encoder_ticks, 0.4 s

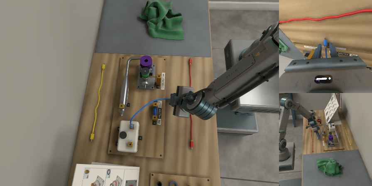R joints -57 26 -17 117 -30 43 67, 449 218 33, 29 -36 -89, 10 93 -35, 27. Torso joints 469. Camera 528 467 759, 8 -35 -93, -100 -7 -6
1399,2348,1850,3377,1709,2541,2810,27,469

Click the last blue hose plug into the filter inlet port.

1459,2322,1885,3417,1711,2446,2687,27,469
